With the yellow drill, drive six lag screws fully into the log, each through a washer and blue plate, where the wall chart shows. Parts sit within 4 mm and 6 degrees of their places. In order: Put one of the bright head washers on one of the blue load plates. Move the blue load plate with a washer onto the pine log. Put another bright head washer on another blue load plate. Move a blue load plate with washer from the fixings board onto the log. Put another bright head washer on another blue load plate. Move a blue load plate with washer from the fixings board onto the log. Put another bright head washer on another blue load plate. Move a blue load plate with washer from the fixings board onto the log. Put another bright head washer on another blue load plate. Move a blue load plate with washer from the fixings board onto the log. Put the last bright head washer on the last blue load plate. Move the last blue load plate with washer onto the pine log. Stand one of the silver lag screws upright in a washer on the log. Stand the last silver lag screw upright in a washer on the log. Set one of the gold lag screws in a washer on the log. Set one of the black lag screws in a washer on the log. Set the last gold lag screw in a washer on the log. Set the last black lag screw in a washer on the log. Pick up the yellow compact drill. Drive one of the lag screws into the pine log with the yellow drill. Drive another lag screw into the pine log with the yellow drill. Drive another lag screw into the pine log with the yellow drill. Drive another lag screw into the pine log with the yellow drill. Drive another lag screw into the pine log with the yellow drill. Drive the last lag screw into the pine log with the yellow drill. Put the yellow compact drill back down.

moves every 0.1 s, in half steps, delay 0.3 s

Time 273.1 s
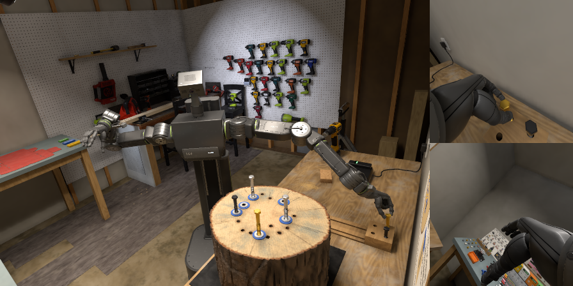C523 R361596505491577436489436424080t513490603i518589604m503590605r489590602l476588586e337625601 L651690466517585450406499465012t513479605i513444606m506463562r492467555l482467550e586622540

Lt500496498i501506498
Lt501491497i502510496m500500499r500499499l500500498
Lt501487496i502514495m500500497r500500497l501500498
Lt501487496
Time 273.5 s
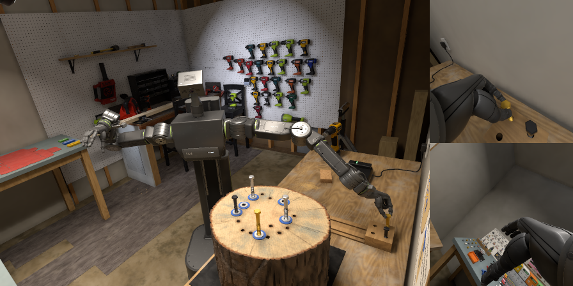C523 R361596505491577436489436424080t513490603i518589604m503590605r489590602l476588586e337625601 L651690466517585450406499465008t513476605i513448606m506463562r492467555l482467550e586622540

Li502512496m500500497r500500498l501500498
Lm500500497r500500498
Lr500500498l500500498
hold
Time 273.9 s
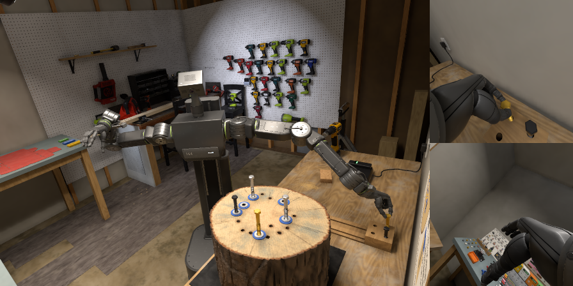C523 R361596505491577436489436424080t513490603i518589604m503590605r489590602l476588586e337625601 L651690466517585450406499465007t513475604i513449606m506463559r492467552l483467548e586622540

Lm500500497r500500498l500500498
hold
hold
L500496502m500500498r500499498l500499498
hold
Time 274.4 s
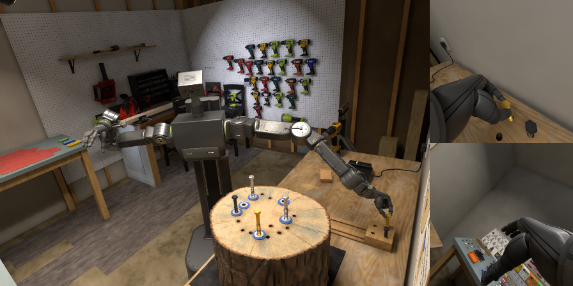C523 R361596505491577436489436424080t513490603i518589604m503590605r489590602l476588586e337625601 L651690466517585450406499465007t513475604i513449606m506463556r492467550l482467546e586622540

hold
L500474504
L498448504t502488497r499499499l500499499
L496416504
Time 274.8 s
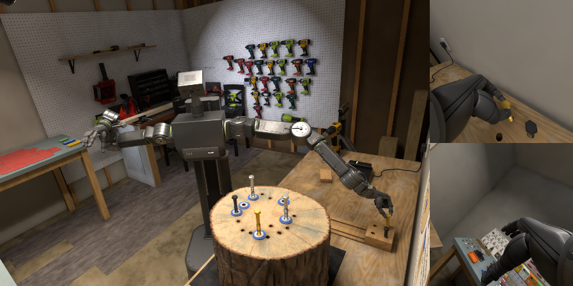C523 R361596505491577436489436424080t513490603i518589604m503590605r489590602l476588586e337625601 L651690466517585450406499465007t512475604i513449606m506463553r492466548l482466544e586622540

L490392501500504498500
L470380500500510498500
L446378499500520498500
L424382495500528498500
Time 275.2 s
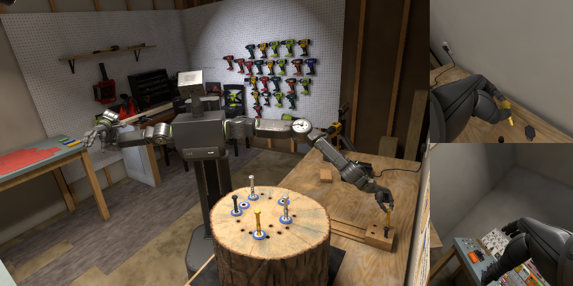C523 R361596505491577436489436424080t513490603i518589604m503590605r489590602l476588586e337625601 L650679466517585450406499465007t513475605i513449606m506463553r491465547l482465543e589619545

L410388497500534498500
L404392494502538498500
L400394496502538498500
L400394494502540498500
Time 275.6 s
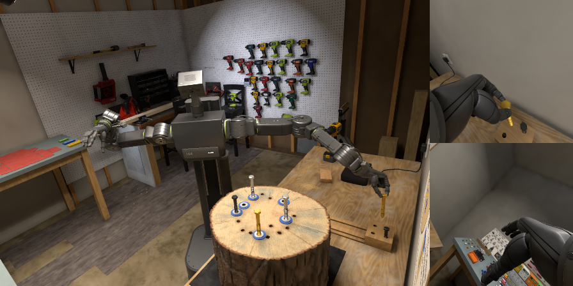C523 R361596505491577436489436424080t513490603i518589604m503590605r489590602l476588586e337625601 L642662466513585449403500476007t513475605i513449606m506463553r491465547l482465543e591618554

L398394496502540498500
L396398494502540498500
L394404494502540500500
L396416494502540500500
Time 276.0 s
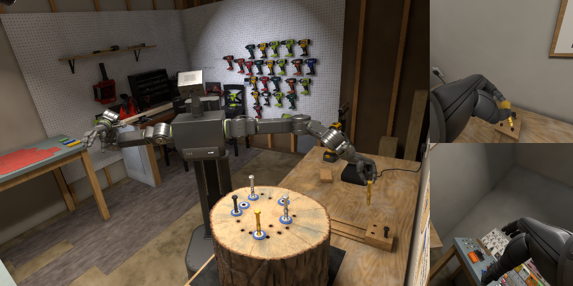C523 R361596505491577437489436424080t513490603i518589604m503590605r489590602l476588586e337625601 L623642464502586449400502500007t513475605i513449606m506463553r491465547l482465543e593618561

Re498500500 L400430494502538500500e498482494
Re498500500 L400440494502540498500e498474494
Re498500500 L390448493504542498500e499468490
Re498500500 L382454493504546498500e497472486
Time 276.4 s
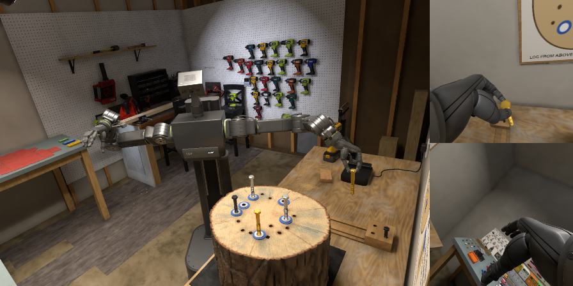C523 R361596505491577437489436424080t513490603i518589604m503590605r489590602l476588586e337625601 L606628462491586450402502521007t513475605i513449606m506463553r491465547l482465543e593617561

L386464493504544500500e495482484
L394474494502540500500e493494476
L406482492502536500500e494504474
L416488493502532500500e493508476
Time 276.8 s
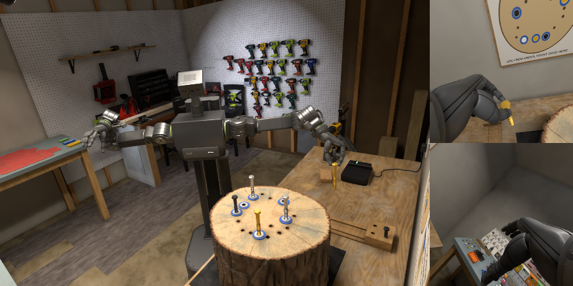C523 R361596505491577437489436424080t513490603i518589604m503590605r489590602l476588586e337625601 L588620461482588456410503544007t513475605i513449606m506463553r491465547l482465543e592612559

L428492496502528500500e497510480
L432492498502526500500e495512482
L420492497502530500500e492516473
L400490494504538498500e490508461
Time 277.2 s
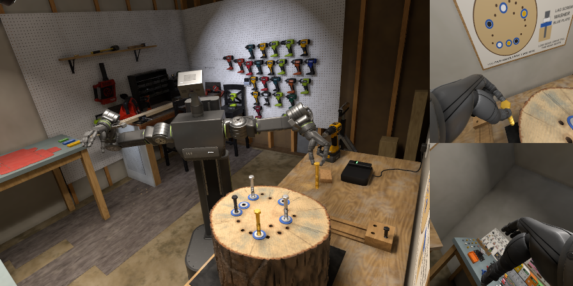C523 R361596505491577437489436424080t513490603i518589604m503590605r489590602l476588586e337625601 L573618459474588461420503560007t513475605i513449606m506463553r491465547l482465543e592613555

L382488491504544498500t503487496r500499500e485496451
L372486490504546496500
L370486490504548498500
L370486492502548498500
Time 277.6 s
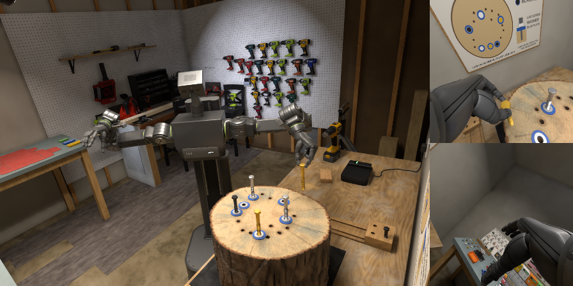C523 R361596505491577436489436424080t513490603i518589604m503590605r489590602l476588586e337625601 L558617458467589468434503575007t513475605i513449606m506463553r491465547l482465543e590613549

L372486492502550498500
L372486492502550498500t500488497
L374488490504548500500
L380488491504544500500
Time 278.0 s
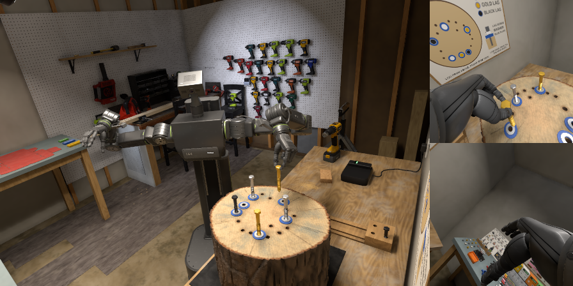C523 R360596505491577436489436424080t513490603i518589604m503590605r489590602l476588586e337625601 L539615456463590478453502588007t515475604i513449606m506463553r491464547l482465543e587612541

L398490494502538500500
L422490495500530500500
L450494499500520500500
L474496500
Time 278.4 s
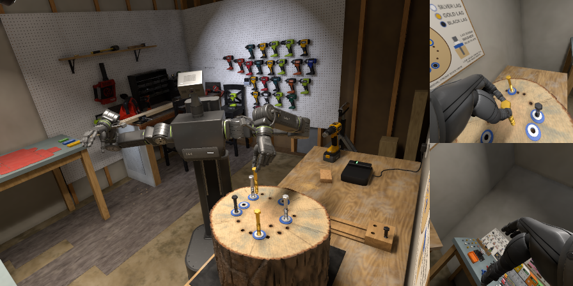C523 R360596505491577436489436424080t513490603i518589604m503590605r489590602l476588586e337625601 L518613454459591491478500598007t514475605i513449606m506463553r491464547l482465543e581610529

hold
hold
hold
hold
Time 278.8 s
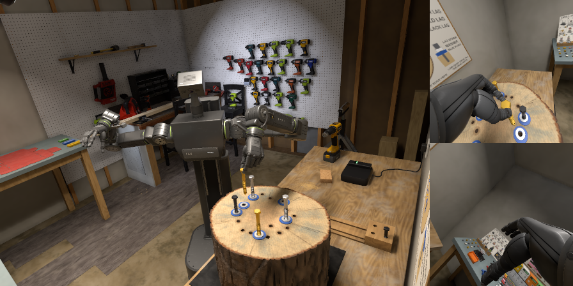C523 R360596505491577436489436424080t513490603i518589604m503590605r489590602l476588586e337625601 L510613454459591496489500599007t514475605i513449606m506463553r491464547l482465543e576609523

hold
L504498502
L504500502
hold
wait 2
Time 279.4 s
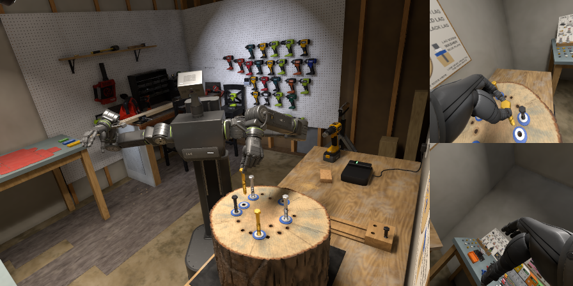C523 R360596505491577436489436424080t513490603i518589604m503590605r489590602l476588586e337625601 L510613454459591496490500599007t514475605i513449606m506463553r491464547l482465543e576610523

L500512508
L497528516498500502500e515500519
L495544522e520504525
L493548524496500502500
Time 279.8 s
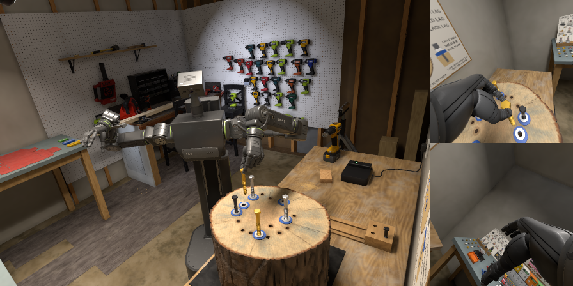C523 R360596505491577436489436424080t513490603i518589604m503590605r489590602l476588586e337625601 L510613454459591496490500599007t514475605i513449606m506463553r491464547l482465543e576610523

L495546520
L495538514498500502500
L500528508
L500520506
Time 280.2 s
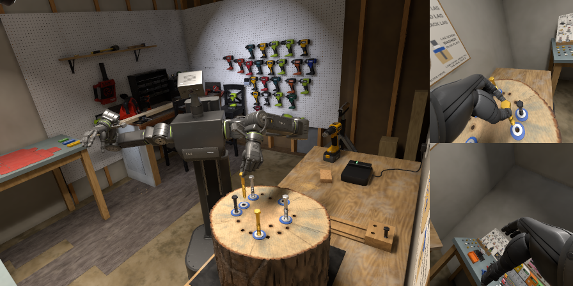C523 R360596505491577436489436424080t513490603i518589604m503590605r489590602l476588586e337625601 L509620457458591494489501599007t514475605i513449606m506463553r491464547l482465543e579611527

L500516504
L500514504
L502514504
L502514504
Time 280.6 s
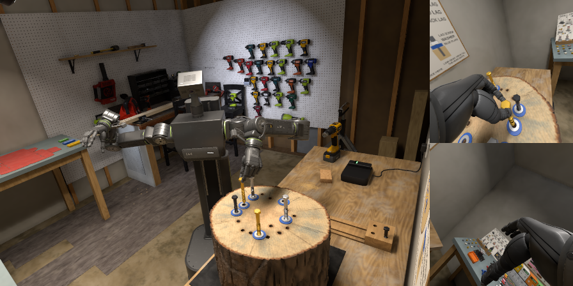C523 R360596505491577436489436424080t513490603i518589604m503590605r489590602l476588586e337625601 L508625458457590494489502599007t514475605i513449606m506463553r491464547l482465543e580613529

L500514502
L500514502
hold
hold
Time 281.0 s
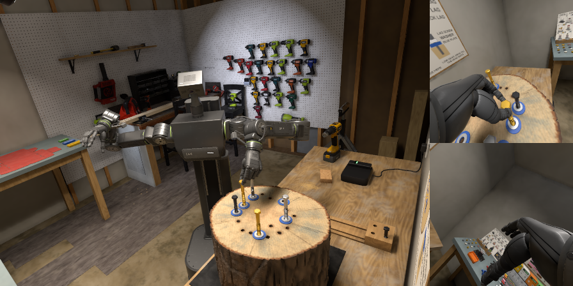C523 R360596505491577436489436424080t513490603i518589604m503590605r489590602l476588586e337625601 L508628458458590494489502599007t514475605i513449606m506463553r491464547l482465543e581613529

hold
hold
Lt500493498i501506498
Lt501500500i500501500
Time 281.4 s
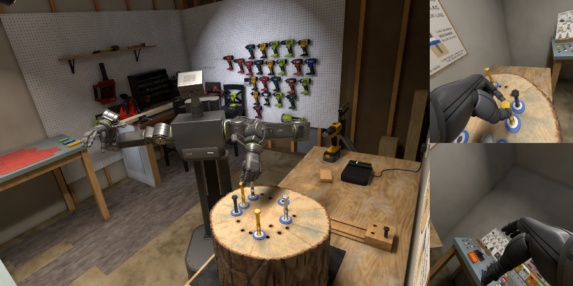C523 R360596505491577436489436424080t513490603i518589604m503590605r489590602l476588586e337625601 L508629458457590494489502599007t514475605i513449606m506463553r491464547l482465543e581614530

Lt500501500i500499500
Lt500502500i500499500
Lt500502500i500498500
L500500502t500503500i500497500
Lt500507500i500491500m500501503r500500502l500501503
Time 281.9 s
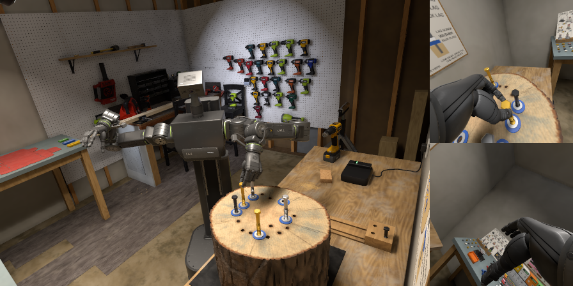C523 R360596505491577436489436424080t513490603i518589604m503590605r489590602l476588586e337625601 L508629458457590494489502599010t514477605i513447606m506463553r491464547l482465543e581614530

Lt499506500m500501506r500501503
Lm500501506r500502506l501502505
Lm499500505l500500503
Lm499500504r500500503
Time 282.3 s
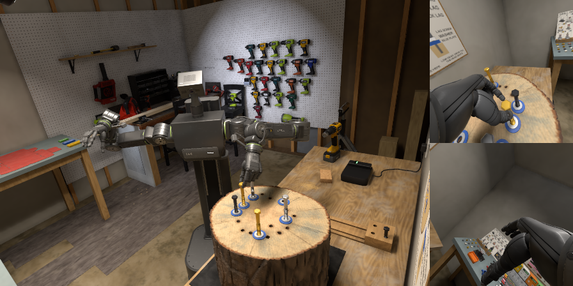C523 R360596505491577436489436424080t513490603i518589604m503590605r489590602l476588586e337625601 L508630458457590494489502599018t513483605i513440606m506464556r492464549l482466545e581614530

Lr500500502l500500501
Lr500500502l500500501
Lm500499501
Ll500500501
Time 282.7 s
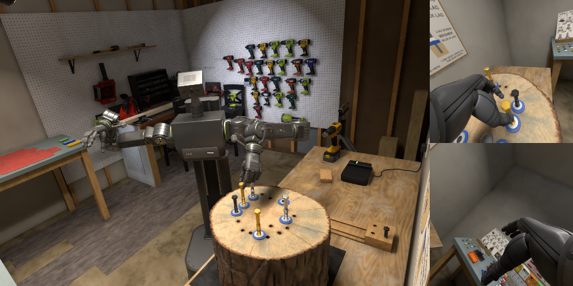C523 R360596505491577436489436424080t513490603i518589604m503590605r489590602l476588586e337625601 L508630458458590494489502599021t513484605i513437606m505464562r492466554l482466548e581614530

Lr500500501
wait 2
L502478502
L506456502500498500500
L526440504500490500500
L552440503500480500500
L582462503498468502500
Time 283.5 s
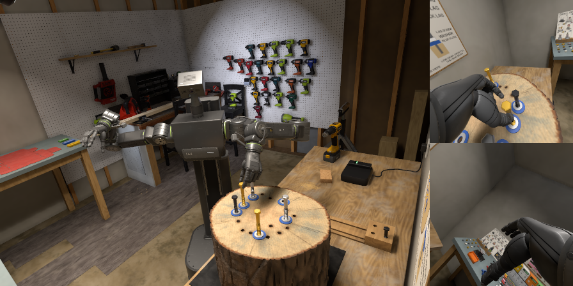C523 R360596505491577436489436424080t513490603i518589604m503590605r489590602l476588586e337625601 L508627458458590494489502599021t513484605i513437606m505463562r492466555l482466549e581613529

L602488504498460502500
L614508503500456502500
L618516503500454500500
L618522503500452500500
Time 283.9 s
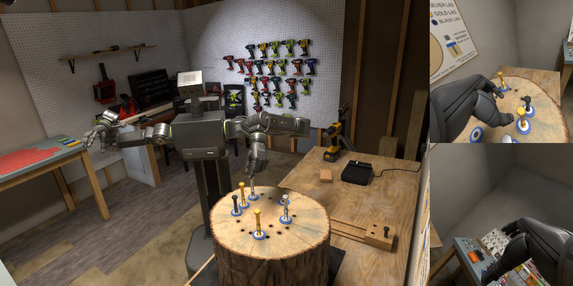C523 R360596505491577436489436424080t513490603i518589604m503590605r489590602l476588586e337625601 L519620458458590487474502597021t513484605i513437606m505463562r492466555l482466549e583612534

L618526503500452500500
L618532503498452500500
L618540503498452500500
L618548503498452500500
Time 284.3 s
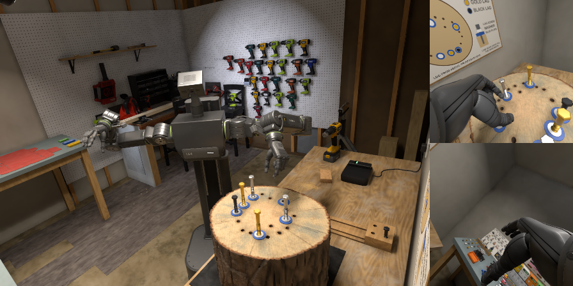C523 R360596505491577436489436424080t513490603i518589604m503590605r489590602l476588586e337625601 L539623458462590476450502586021t513484605i513437606m505463562r492466555l482466549e588613544

L616556503500452500500
L616562503500452500500
L616568503500452500500
L614574503498454500500
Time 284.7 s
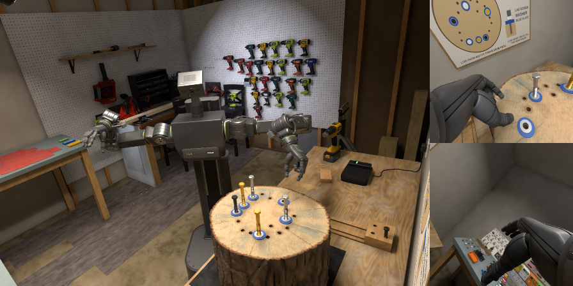C523 R360596505491577436489436424080t513490603i518589604m503590605r489590602l476588586e337625601 L556630458469589467430502572021t513485605i513437606m505463562r492466555l482466549e591614551

L612580503498454500500
L612582503498454500500
L610584501500454500500
L610584501500454500500
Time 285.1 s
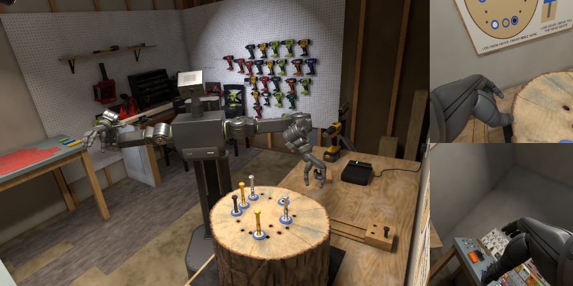C523 R361596505491577436489436424080t513490603i518589604m503590605r489590602l476588586e337625601 L578643458479589459412502548021t513485605i513437606m505463562r492466555l482466549e592615559

L610584501500454500500
L610584503498454500500
L610584503498454500500
L610584501498454500500
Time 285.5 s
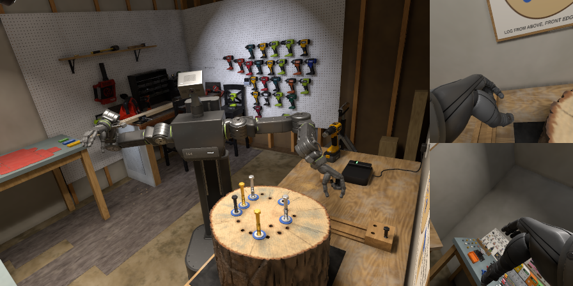C523 R361596505491577436489436424080t513490603i518589604m503590605r489590602l476588586e337625601 L597657458490589455403501523021t513485605i513437606m505463562r492466555l482466549e592616559

L610584501500454500500
L608584501500454500500
L606582500500454500500e480526435
L602578500498456500500
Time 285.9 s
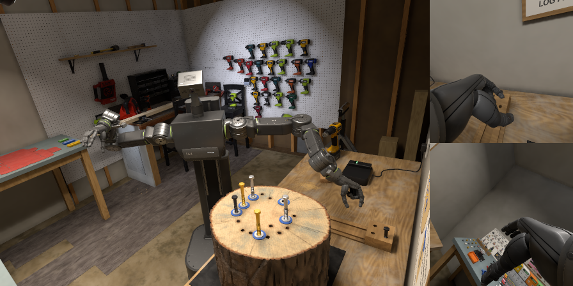C523 R361596505491577436489436424080t513490603i518589604m503590605r489590602l476588586e337625601 L616671459501588453400500498021t513485605i513437606m505463562r492466555l482466549e591618553

L592568498498460500500
L576554499498468498500
L554542499498476498500
L532526500
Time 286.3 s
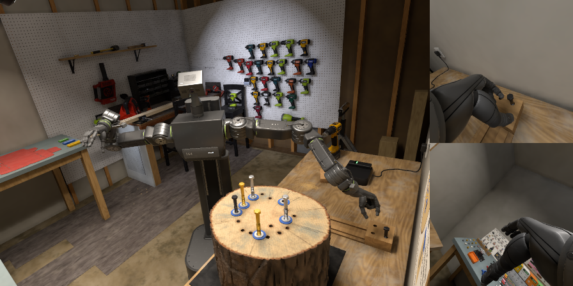C523 R361596505491577436489436424080t513490603i518589604m503590605r489590602l476588586e337625601 L634685459512588455404499473021t513485605i513437606m505463562r492466555l482466549e587623542

L514512501500492500500
hold
hold
hold
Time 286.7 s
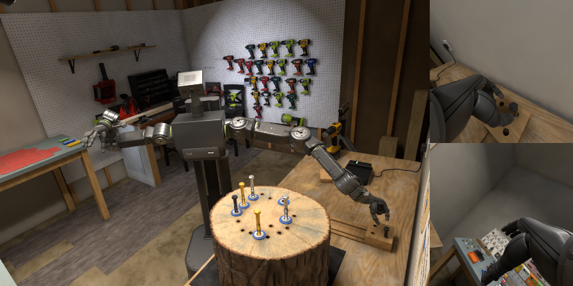C523 R361596505491577436489436424080t513490603i518589604m503590605r489590602l476588586e337625601 L641690459517588456407499463021t513485605i513437606m505463562r492466555l482466549e584627536

hold
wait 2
L498498500
hold
hold
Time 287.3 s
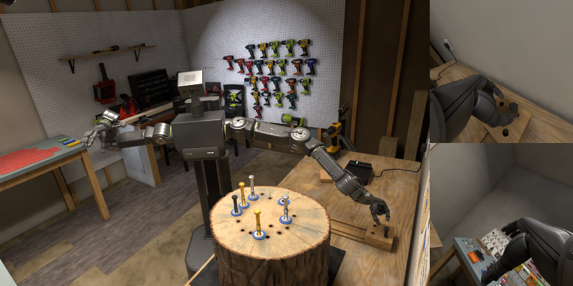C523 R361596505491577436489436424080t513490603i518589604m503590605r489590602l476588586e337625601 L642690459517588456407499462021t513485605i513437606m505463562r492466555l482466549e584627535

hold
L502506494
L505516488
L505520484
L505520486
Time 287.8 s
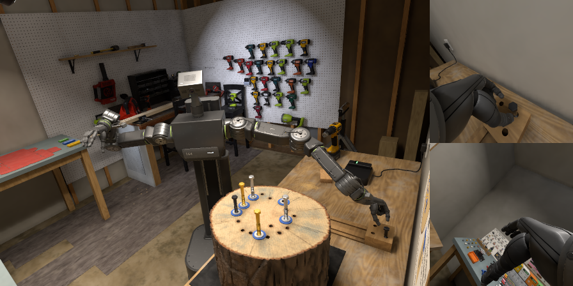C523 R361596505491577436489436424080t513490603i518589604m503590605r489590602l476588586e337625601 L642691459517588456407499462021t513485605i513437606m505463562r492466555l482466549e583628534

L505518488
L505516490
hold
hold
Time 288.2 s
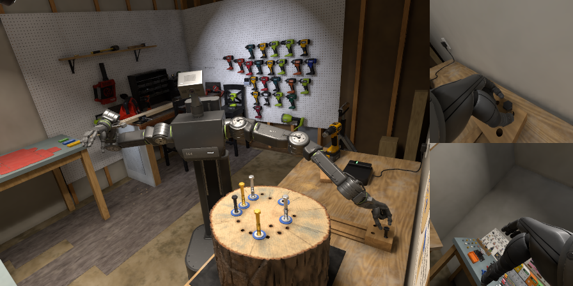C523 R361596505491577436489436424080t513490603i518589604m503590605r489590602l476588586e337625601 L643694456517588456407499462021t513485605i513437606m505463562r492466555l482466549e579631530

hold
hold
L500498502
hold
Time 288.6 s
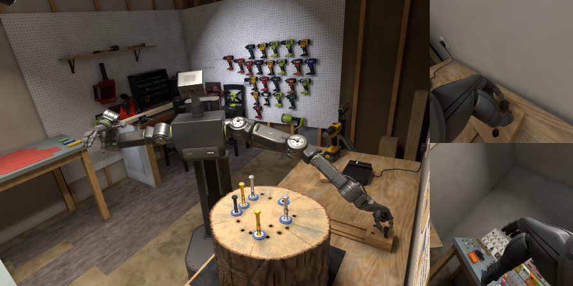C523 R361596505491577436489436424080t513490603i518589604m503590605r489590602l476588586e337625601 L643696455517588456407499462021t513485605i513437606m505463562r492466555l482466549e577633527

Lt500494500i499507500l501501501
hold
L500498502t500494500i500507500
Lt500494500i501508500
Lt500495500i501508500
Lt500495499i501508499
Lt500497499i500505498
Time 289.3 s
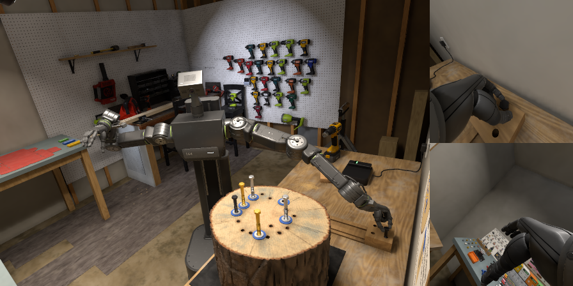C523 R361596505491577436489436424080t513490603i518589604m503590605r489590602l476588586e337625601 L643696455517588456407499462013t513479605i513443606m505463562r492466556l482467550e577633527

Lt501492498i501508497m500500499r500500499l500500499
Lt501487496i501512495m500500497r500500497l500500498
Lt501486496i502513496
Lt501486496m500500497l501500498
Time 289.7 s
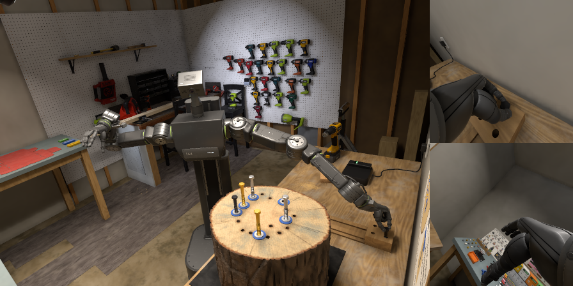C523 R361596505491577436489436424080t513490603i518589604m503590605r489590602l476588586e337625601 L643696455517588456407499462008t513477605i513449606m505463563r492466556l482467550e577633527

Lm500500497r500500498l501499498
Lr500500498
Lm500500497r500500498l500500498
hold
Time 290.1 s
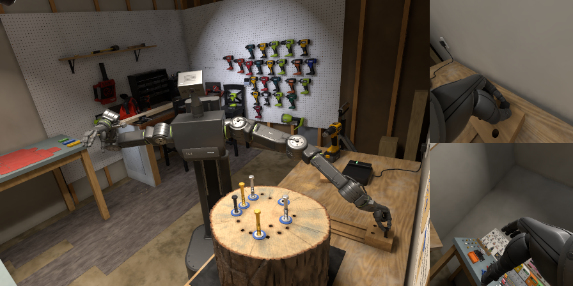C523 R361596505491577436489436424080t513490603i518589604m503590605r489590602l476588586e337625601 L643696455517588456407499462007t513476604i513449606m505463560r492466553l482467548e577633527

Lm500500498r500500498l500500498
Lm500500498r500500498
hold
L500486502m500500498r500499498l500499499
L500466502
L498436502500502500500
L496406504
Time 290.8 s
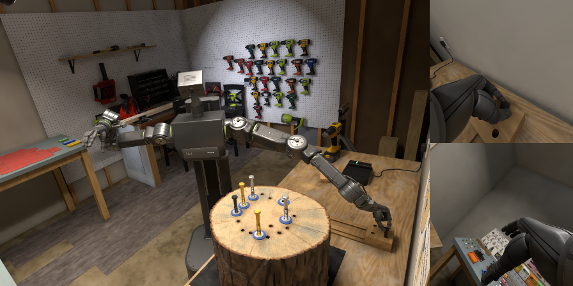C523 R361596505491577436489436424080t513490603i518589604m503590605r489590602l476588586e337625601 L643696455517588456407499462007t513476605i513449606m505463555r492466549l482466544e577633527

L486390503500510500500m500499499r500499499l500499499
L468384504500522500500
L452392505500534498500
L440402504500542498500
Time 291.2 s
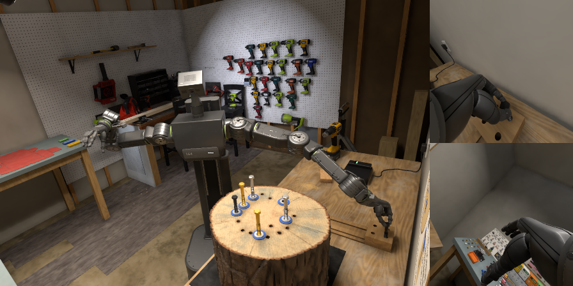C523 R361596505491577436489436424080t513490603i518589604m503590605r489590602l476588586e337625601 L643685455517588456407499463007t512476604i513449606m505463554r492465548l482466544e582626533

L434410504500546500500
L430416504500548500500
L428418504500550500500
L428420504500550500500
